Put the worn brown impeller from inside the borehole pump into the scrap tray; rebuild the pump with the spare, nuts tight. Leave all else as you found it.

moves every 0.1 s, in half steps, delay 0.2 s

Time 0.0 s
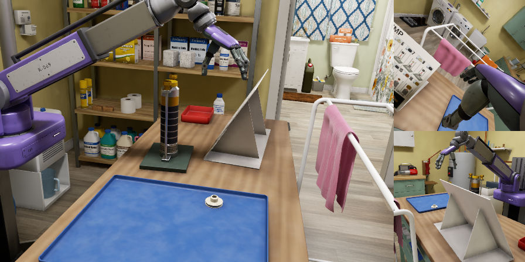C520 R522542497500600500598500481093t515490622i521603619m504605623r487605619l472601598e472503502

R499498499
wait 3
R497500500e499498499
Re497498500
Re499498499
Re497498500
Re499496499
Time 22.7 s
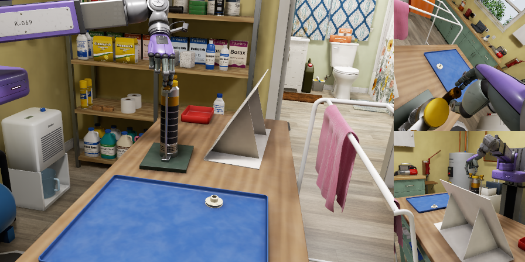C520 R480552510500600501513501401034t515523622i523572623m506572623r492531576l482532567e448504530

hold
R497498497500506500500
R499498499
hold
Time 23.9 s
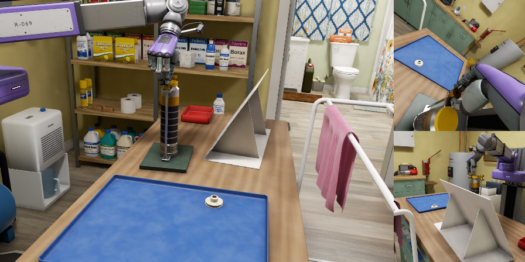C520 R480551510500600500471500404023t515527622i524565623m507564623r492531578l482532570e460504531

R499498499500482500500t501512496i499496499m500496498r500499496
R498498496500450500500r500499496l502499496
R498498496500420500500t502510497m500496498r500499496l501499496
R497498497501400499500r500499496
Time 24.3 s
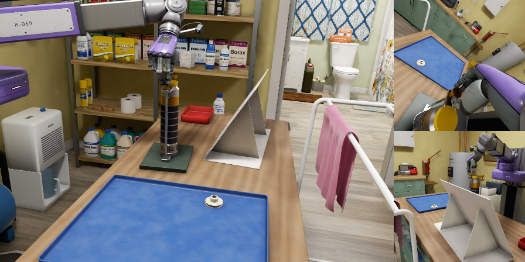C520 R480551510500600500486500401020t515530622i523566623m506565623r492530574l483531566e456504531

R497498497501388499500t501512496i500495499m500495498r500499496l501500496
R499498499500384497500t501513496i500494499r500499496
R499498499500386497500t500514495m500494498r500499496l501500497
R499498499501386499500r500499496l500500497
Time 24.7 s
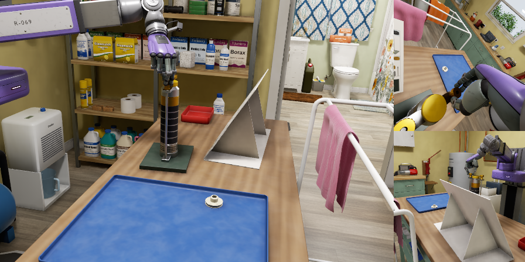C520 R480551510499600500549501413020t516530622i523566623m506564622r492529571l484530561e442504527

R499498499501386499500i499493499r500499496
R499498499503386497500t501513496i499493498r500500496
R499498499503386497500
R499498499501386499500
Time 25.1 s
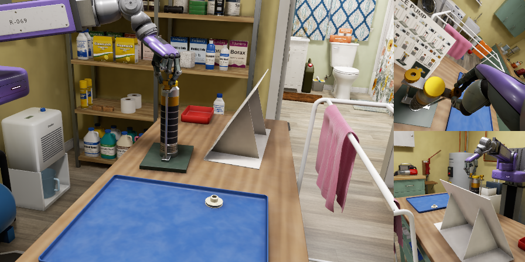C520 R480551510499600499599501484020t515531621i524566623m506565622r492528566l483530558e428505508

R499498499503384500500
R497498500503384500500
R497498500503392500500
R497496500503402500500
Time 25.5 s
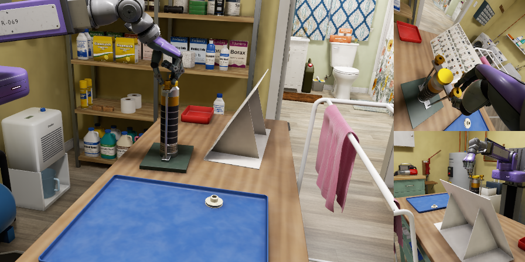C520 R480551510500600498580501559020t515531621i524566622m506565622r492528565l483530557e435505492

R497496500504428501500
R497498500503464500500
R497498500
hold
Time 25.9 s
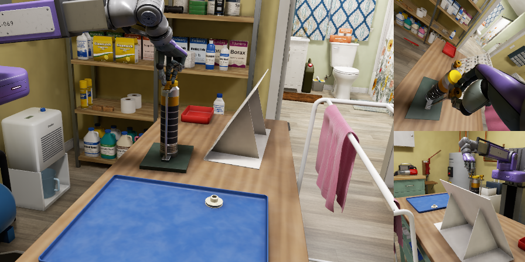C520 R480551510501600500541500591020t515530622i524565622m506565622r492528565l483530557e447505485

hold
R497498500499504501500t500507498i499497500m500496499
R497498500499510501500t499500500i499500500m500501500r500500499
R497498500500538500500t500499500i500501500r500500499
R497498500500568500500m500501500r499500500
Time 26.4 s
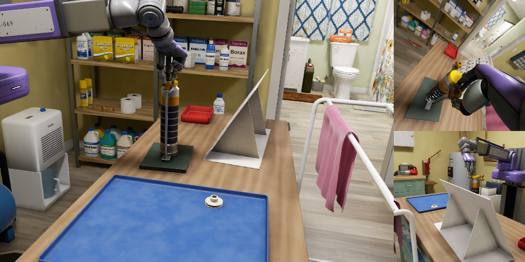C520 R480551510500600500541500591020t515530622i524565622m506565623r492528565l483530557e447505485

R496498499500592500500t501500500i501501500m500501500r499500500
R497498497500606500500t501499500i500502500r500500499
R499498499499614499500t501497500i500504500m500503500r501500500
R499498499497616497500t500497500i500503500m500503500
